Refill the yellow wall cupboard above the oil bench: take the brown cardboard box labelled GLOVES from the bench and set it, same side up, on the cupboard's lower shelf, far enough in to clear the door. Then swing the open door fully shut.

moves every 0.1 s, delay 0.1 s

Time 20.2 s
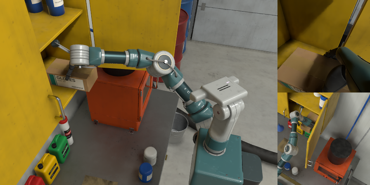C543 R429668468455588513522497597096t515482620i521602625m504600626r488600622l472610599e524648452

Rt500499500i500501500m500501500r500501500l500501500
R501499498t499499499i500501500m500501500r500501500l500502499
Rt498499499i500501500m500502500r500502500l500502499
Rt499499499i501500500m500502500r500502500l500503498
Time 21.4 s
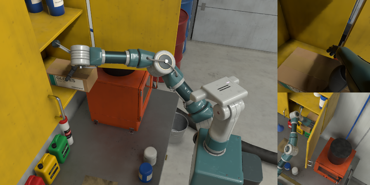C543 R430668467455588513522497597096t515471613i521620615m504620618r487620614l472617592e528646454

R539498488500499502500t500502501
R545498485500499502500
R544500483500499503500
R536505475500497506500
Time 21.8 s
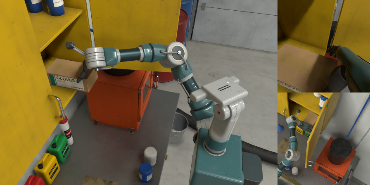C543 R449667462451586513520497598096t515474615i521619616m504620618r487620613l472617592e543640463

R526510466501496510500
R516514459501494514500
R507516458501494515500
R496514468500495513500e498499498
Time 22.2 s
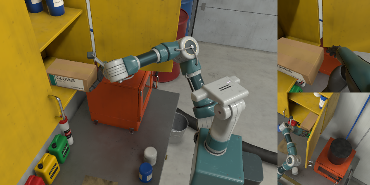C543 R456672448435575510514499599096t515474615i521619616m504620618r487620613l472617592e549639467

R485510480500496509500
R478505494
R475502503500499501500
R474499506
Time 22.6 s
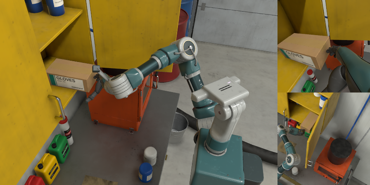C543 R447675444429570507510500599096t515474615i521619616m504620618r487620613l472617592e544640464

R473499507
R472499506
R472499506
R472500506
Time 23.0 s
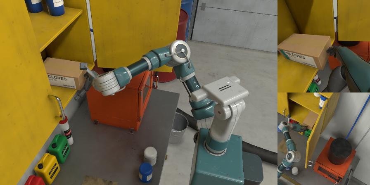C543 R437675446429570507510500599096t515474615i520620616m504620618r487620613l472617592e537643461

R473500506
R477499505
R485499503
R499498499501500501500
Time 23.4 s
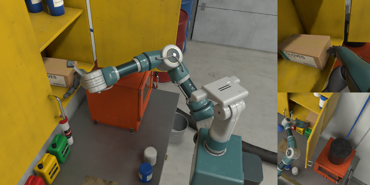C543 R425675449429570507510500599096t515474615i521620616m504620618r487620613l472617592e531646458

R512497495501500502500i501499500
R526495492501500504500e519491507
R536494488501500505500
R544493486501500505500i500501500
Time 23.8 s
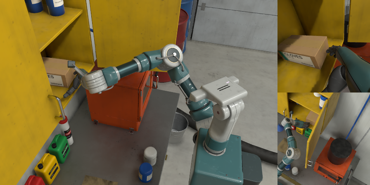C543 R432674448426567508510499599096t515474615i522618616m504620618r487620613l472617592e538642461

R545493485502500505500
R542494487501500505500
R537495488501500504500
R528496491501500502500
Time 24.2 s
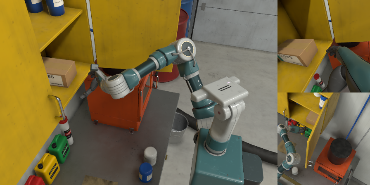C543 R452671443421560509510498599096t515474615i522620616m504620618r487620613l472617592e549639466

R518497493501500501500
R508498495
hold
R501500498
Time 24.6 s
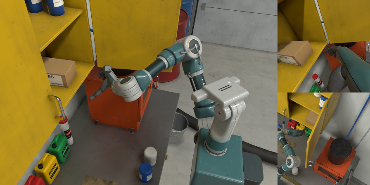C543 R456670441420559510510498599096t515474615i522620616m504620618r487620613l472617592e551638466

hold
R503499499500500501500t500502501i499496502m500496502r500497502l500498502
R510497500500499502500t500505503i499494504m500494504r500495503l500496504e509499505
R519494502500498502500r500495503l500495504e517501512
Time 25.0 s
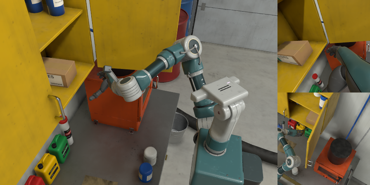C543 R457670442419558509510498600096t515476616i521616618m504616619r487617615l472615594e553638467

R534490506500497504500i500495503m500495503r500496503l500495504e524511526
R546487510499497506500t500502501i500494503m500494503r500496503l500495504e535518534
R555485513499496508500t500502501i500495503m500495503r500496503l500495504e544524538
R561484513499495508500t500502502i500496503m500495503r500495503e546532539
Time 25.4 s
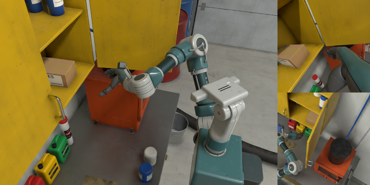C543 R474664446414551505505499600096t515480618i521610622m504610624r487612619l472609599e567644480

R562483513500495508500t500503502i500496503m500495502r500494503l500494504e542541540
R561483513500495508500t500504503i500494503m500494501r500494502l500494504e537548537
R561483514499495508500t500506503i500495502m500495500r500494501e535552532
R562484514499495508500t500506503i500496501m500495500r500495500l500497502e531555527
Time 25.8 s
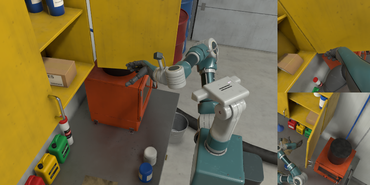C543 R500657453409540497497501600096t515484622i521604625m504603625r488605622l472602604e583662495

R562483514500495508500t500507503i500496501m500495500r500495500l500497502e529554521
R562483514500496508500t500506502i500495500m500495500r500495500l500497502e529551515
R562482515499496508500i500495500m500495500r500495500l500496502e527548510
R561482517499496508500t500505501m500495500r500495500l500496502e526546506
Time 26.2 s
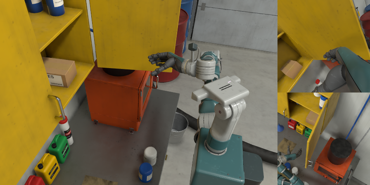C543 R526650460405529491491501600091t515491624i521597626m504597625r488598622l472598606e594682502

R558482523500499508500t500505500i500496500m500495500r500495500l500496502e525542503
R553482530501502509500t500504500i500496500m500495500r500495500l500496502e522539501
R545483539501506509500t500504500i500496500m500495500r500495500l500496502e519537498
R536484547500510509500t500504500i500496500m500495500r500495500l500496502
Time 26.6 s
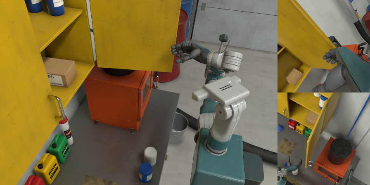C543 R548642474402516494493499600080t515497625i521592626m504591625r488592622l472593608e603698502

R526484553500514508500t500504500i500496500m500495500r500495500l500496501
R517485556501516507500t500504500i500496500m500495500r500495500l500495501e518524494
R506486557501515507500t500504500i500496500m500495500r500495500l500495500e519524493
R496488554500510507500t500504500i500496500m500495500r500495500l500495500e516521493
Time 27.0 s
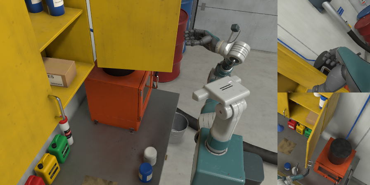C543 R556635498401506513513499599069t515502625i520587626m504584625r488586622l472586609e609707501

R479491541500497506500t500504500i501496500m500495500r500495500l500496500
R463495525500485503500t500504500i501496500m500495500r500495500l500495500
R455498511500479502500t500504500i500495500m500495500r500495500l500495500
R456499501500478501500t500504500i500495500m500495500r500495500l500496500
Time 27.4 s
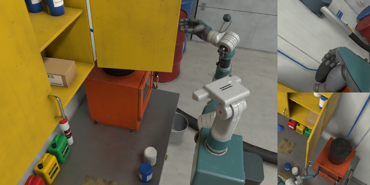C543 R546633510400501502502500600060t515506625i521583626m504579625r488580622l472581609e613712499

R463500490500481501500t500504500i500495500m500495500r500495500l500495500
R471500480500486501500t500505500i500495500m500495500r500495500l500495500
R482499469500492500500t500505500i500495500m500495500r500495500l500495500
R491499460t500505500i500495500m500495500r500495500l500495500
